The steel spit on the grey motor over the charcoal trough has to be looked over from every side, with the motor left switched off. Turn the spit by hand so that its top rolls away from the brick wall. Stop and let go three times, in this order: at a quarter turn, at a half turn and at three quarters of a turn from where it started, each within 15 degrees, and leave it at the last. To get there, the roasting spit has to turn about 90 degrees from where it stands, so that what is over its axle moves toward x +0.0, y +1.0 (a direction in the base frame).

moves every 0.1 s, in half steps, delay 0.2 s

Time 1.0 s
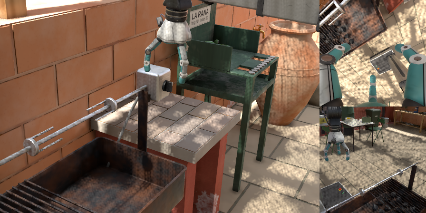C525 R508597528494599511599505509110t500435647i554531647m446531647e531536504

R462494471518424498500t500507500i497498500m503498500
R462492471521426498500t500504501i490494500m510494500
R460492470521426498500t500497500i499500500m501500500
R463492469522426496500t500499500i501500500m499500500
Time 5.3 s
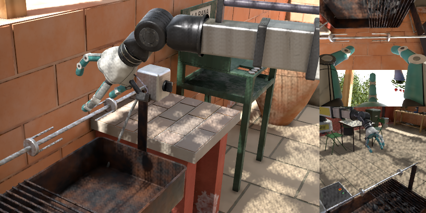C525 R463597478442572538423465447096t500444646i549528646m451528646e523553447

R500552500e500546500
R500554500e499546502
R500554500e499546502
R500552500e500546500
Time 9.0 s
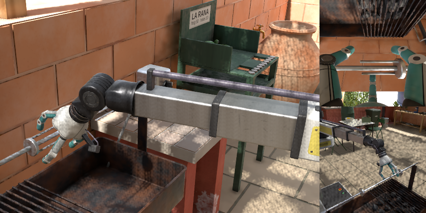C525 R432640490447578532421469446096t500444646i549528646m451528646e489592462

R511504495498500496500
R511502495
R511500495
R510496492502500504500
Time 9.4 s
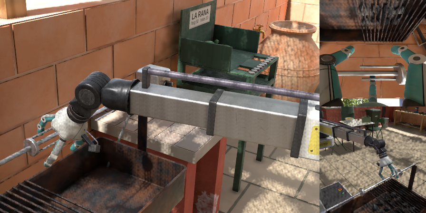C525 R434642490450581530420471447096t500444646i549528646m451528646e488592463

R510492492504500508500
R513488492504500508500
R514488490504500508500m503499500
R514488490505500506500
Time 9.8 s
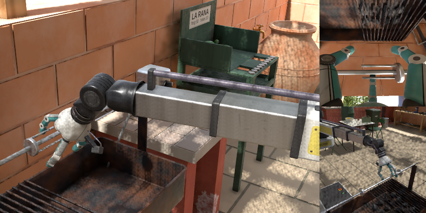C525 R435641488447578532421469447099t500444646i549528646m448530646e492592460

R517492490504500505500m505497500
R517492490502500504500m506496500
R514494490m508496501
R513496492m508495501
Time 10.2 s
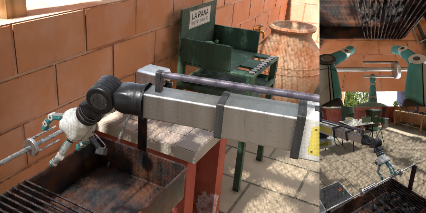C525 R438639487444576534422467446099t500444646i549528646m447530646e496592458

R509496494m508495500
R506498495m509495500
R505498496
hold
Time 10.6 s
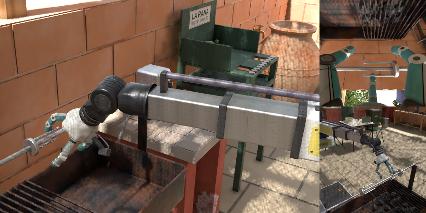C525 R439639486444576534423467446097t500444646i549528646m450529647e498592457

hold
hold
hold
R501498498502500501500
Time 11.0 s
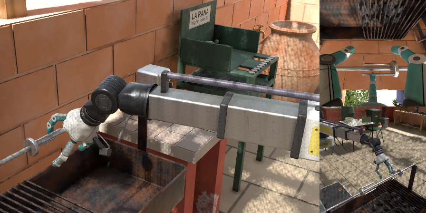C525 R440638486444576534423467446094t500444646i549528646m453527647e498592457

R496492502504500505500m503498500
R492484504506500512500
R496474502509500516500m499500500
R501470498512500518500m496502500
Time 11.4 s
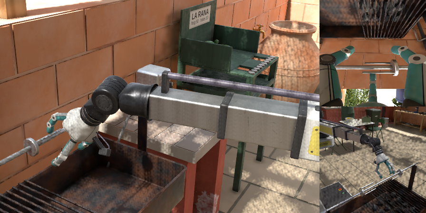C525 R439637486441573536424466445092t500444646i549528646m456525647e499592456

R514468490510500517500
R523474484509500516500m497502500
R520482489m498501500
hold
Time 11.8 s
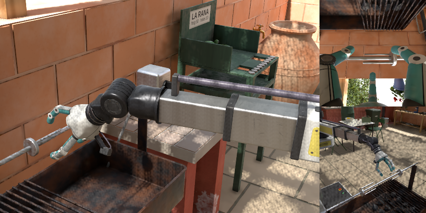C525 R441631485433563540428461442095t500444646i549528646m453527647e506592452

hold
hold
R500500500
hold
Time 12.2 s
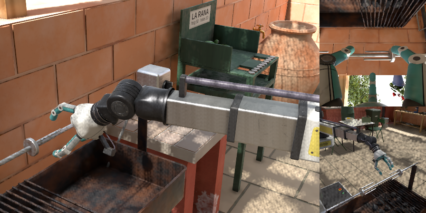C525 R442630484433561541429460442096t500444646i549528646m452528647e508592451

hold
R488518506494500491500
R479536512489500480500
R478540514487500476500
R488532506488500482500
R501520498494500488500
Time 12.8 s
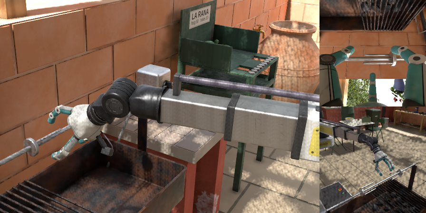C525 R439635486438569538425464444096t500444646i549528646m452528647e500592456

R509512494497500493500
R514504490498500496500
R517502490
R516504491497500498500
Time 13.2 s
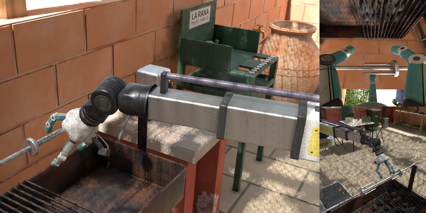C525 R440639486444575535423468446096t500444646i549528646m452528647e499592456

R517506490498500496500
R516508491497500493500m504498500
R514510490496500492500m506497500
R510512492494500491500m509495500
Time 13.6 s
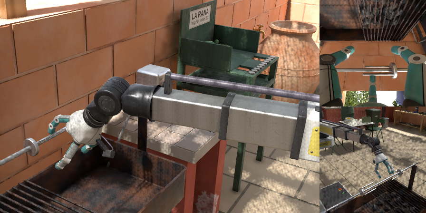C525 R443640484446577533422468446100t500444646i549528646m446531646e500592455

R508512496494500491500m511494500
R505510496496500492500m513493500
R504508498496500495500m514492500
R503506500496500495500m515492500
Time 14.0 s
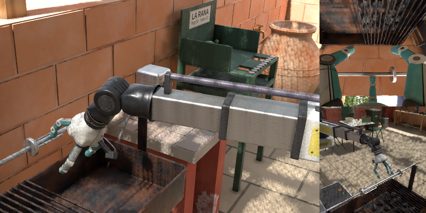C525 R445642483450581531420471447101t500444646i549528646m445532646e499592456

R503506500m515491500
R501504498498500496500m515491501
Rm512493501
hold
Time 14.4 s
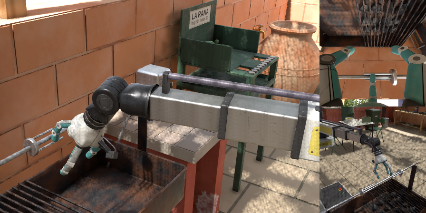C525 R445643483452583529420472448097t500444646i549528646m450529645e499592457

hold
hold
Rm512493500
R508498496500500500500
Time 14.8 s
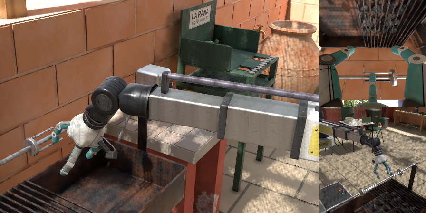C525 R445643483452583529420472448096t500444646i549528646m451528646e498592457

R516492491504500505500m513493500
R517476490510500517500m509495500
R509460494516500526500m495503500
R496458502516500526500m490506500
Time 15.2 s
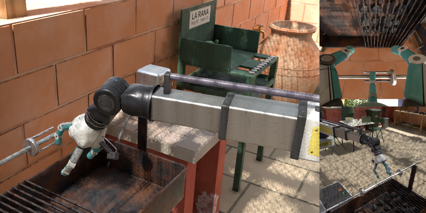C525 R447642482450581531420470447088t500444646i549528646m461522646e503592454

R483464510514500522500
R474468516512500518500
R475470514510500517500
R486480510506500512500m499501500
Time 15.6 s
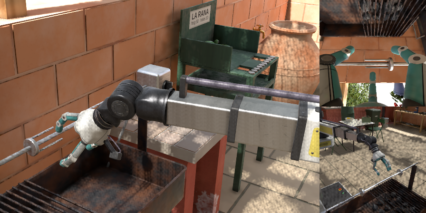C525 R445634483437567539426463443095t500444646i549528646m453527647e508592451

R495490504
hold
hold
hold
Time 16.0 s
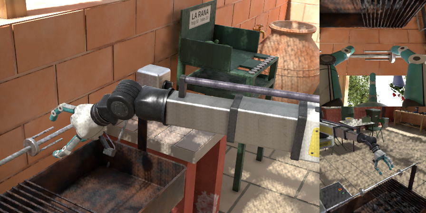C525 R442630484433561541429461442096t500444646i549528646m452528647e507592451

R470516518494500491500
R444532534488500482500
R445540533486500478500
R470536518486500478500
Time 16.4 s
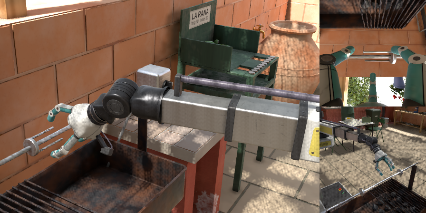C525 R436633488436567539426463444096t500444646i549528646m452528647e499592456

R487530508488500479500
R491528506489500480500
R499518502492500487500
R507508497496500492500
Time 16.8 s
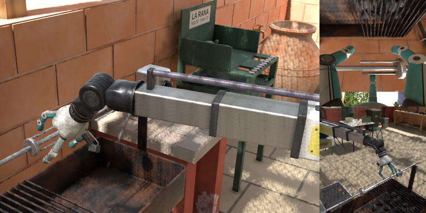C525 R432641490447579532421469447096t500444646i549528646m452528647e488592462

R511504495
R509502494
R510500492
R510494492502500504500
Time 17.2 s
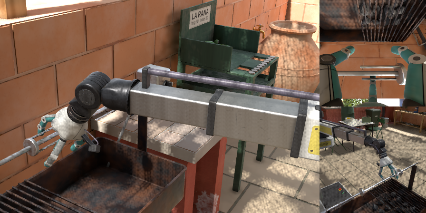C525 R434642490450581531420471447096t500444646i549528646m452528647e488592462

R512490494503500507500
R513488492504500508500m501499500
R516488491504500508500
R516488491504500508500m504497500
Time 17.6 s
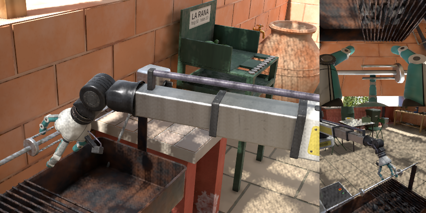C525 R436641488447579532421469447098t500444646i549528646m449530647e492592460

R517490490
R515494489502500504500m506496500
R514494490
R512496494m508495500
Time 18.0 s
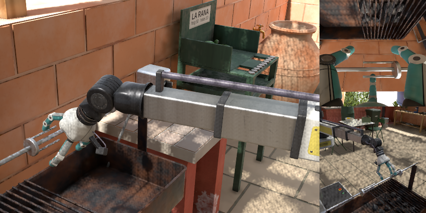C525 R438639487445576534422467446099t500444646i549528646m448530646e496592458

R509496494
R506498495m508495499
R505498496
Rm507496500
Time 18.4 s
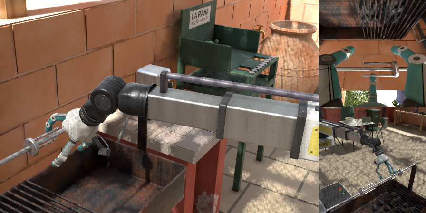C525 R439639486444576534423467446097t500444646i549528646m450529646e498592457

R504498498
hold
Rm504497500
R501496498502500501500m503498500
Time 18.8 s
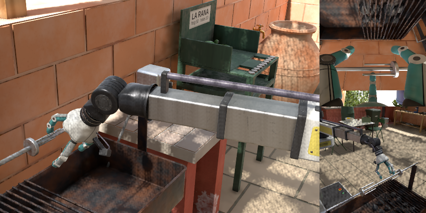C525 R440639486444576534423467446094t500444646i549528646m454527646e498592457

R496490502504500505500m502498500
R492482504508500510500m501499500
R495474504509500516500m499500500
R501470498509500519500m497502500
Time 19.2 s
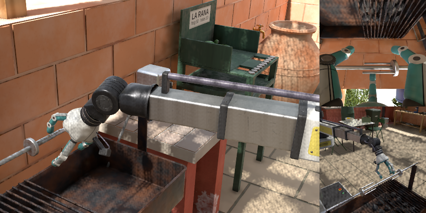C525 R439637486442573536424466445093t500444646i549528646m455525647e499592456

R514468490510500517500m496503500
R523472484510500514500m497502500
R518484488
R508494496
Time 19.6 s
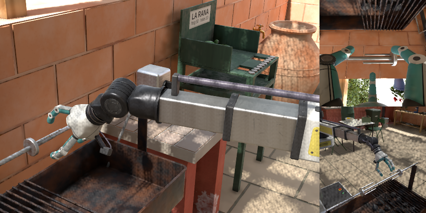C525 R441631485433563540428461442095t500444646i549528646m452528647e506592452

hold
R499498502500500500500
hold
hold
hold
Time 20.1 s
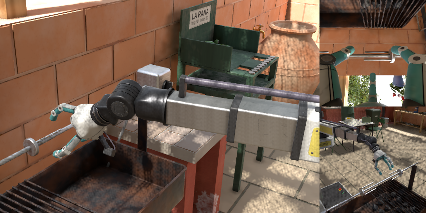C525 R442630484433561541429461442096t500444646i549528646m452528647e507592452

R521496488500502503500t500499500i501501500m499501500
R544492472502502504500t500495500i504502500m496503500
R565492460t500492500i507504500m493504500
R575496455502500501500t500490500i509505500m490505500
R583500451t500489500i510506500m490506500
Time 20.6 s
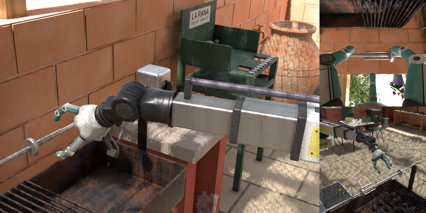C525 R448629481432560542429460442101t500441646i551529646m450529647e516592446

R585502447498500499500t500489500i510506500m490506500
R582504450t500490500i510506500m490506500
R575506455498500496500t500490500i510506500m490506499
R561506462498500496500t500494501m493504500
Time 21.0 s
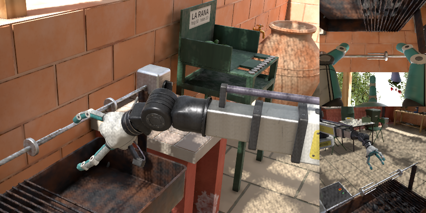C525 R465629470432560542429460442128t500428647i563536646m438536647e533592437

R547506472t500495500
R525504486
hold
hold
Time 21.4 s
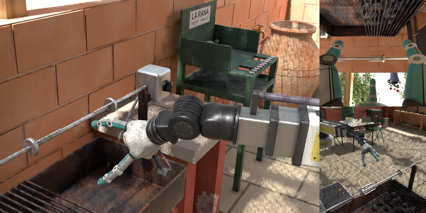C525 R477630463433562541428460443142t500419647i571541646m429541646e543592431

hold
hold
hold
hold
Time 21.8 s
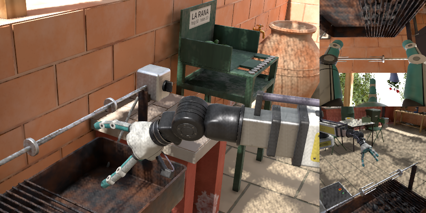C525 R477630463433562541428461443142t500418646i571541646m429541647e543592431

R500500500500500500500
hold
hold
hold
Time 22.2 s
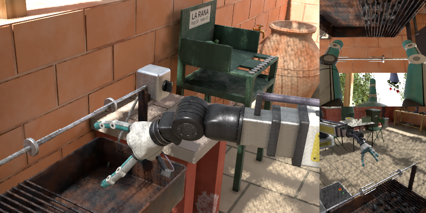C525 R477630463433562541428461443142t500418646i571541646m429541647e543592431

hold
hold
